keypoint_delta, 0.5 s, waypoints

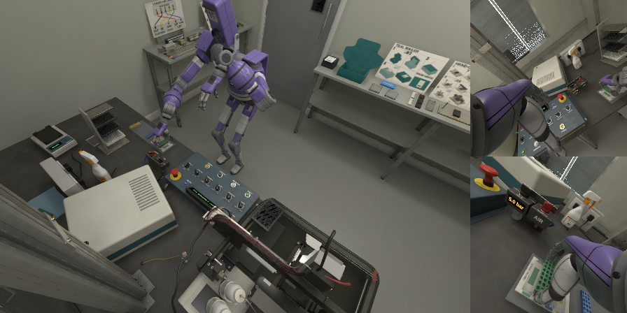R -415 1047 987, -1 100 -1, -63 -1 -77, 68, tips 15 5 125, 24 88 126, 7 88 125, -10 43 56. L -98 677 935, 0 100 0, 64 0 76, 96, tips 15 12 123, 21 -106 124, 4 -106 125, -13 -107 122. Base. Camera 1855, 4 77 64, 100 -5 0

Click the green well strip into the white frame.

R513513491490500488509500511t501518499i500491500m500491499r500500500 L500500500
